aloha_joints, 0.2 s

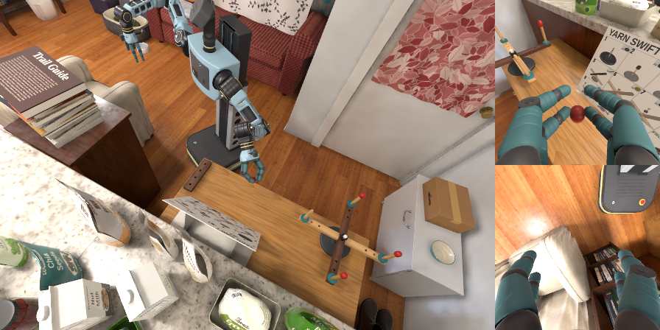R joints 34 119 -29 122 115 -85 -75, 321 -422 934, 0 0 -100, 0 100 0, 112, tips 19 -66 131, 19 66 131, -19 66 131, -19 -66 131. L joints -29 36 71 131 18 -96 128, 236 682 952, 22 80 -56, 96 -26 1, 18, tips 19 17 131, 19 -17 131, -19 -17 131, -19 18 131. Torso joints 567. Base. Camera 632 989 1831, -39 -37 -84, -80 59 12
[-0.507, 0.628, 1.234, 2.294, 0.307, -1.669, 2.233, 0.16, 0.019, 0.017, 0.131, 0.019, -0.017, 0.131, -0.019, -0.017, 0.131, -0.019, 0.018, 0.131, 0.602, 2.078, -0.513, 2.134, 1.999, -1.476, -1.301, 1.00, 0.019, -0.066, 0.131, 0.019, 0.066, 0.131, -0.019, 0.066, 0.131, -0.019, -0.066, 0.131, 0.567, 0.000, 0.000, 0.000]

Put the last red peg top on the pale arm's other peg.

[-0.507, 0.631, 1.231, 2.305, 0.304, -1.679, 2.238, 0.16, 0.019, 0.017, 0.131, 0.019, -0.017, 0.132, -0.019, -0.005, 0.127, -0.019, 0.005, 0.127, 0.602, 2.076, -0.522, 2.124, 1.998, -1.473, -1.312, 1.00, 0.019, -0.066, 0.131, 0.019, 0.066, 0.131, -0.019, 0.066, 0.131, -0.019, -0.066, 0.131, 0.567, -0.005, 0.010, 0.004]
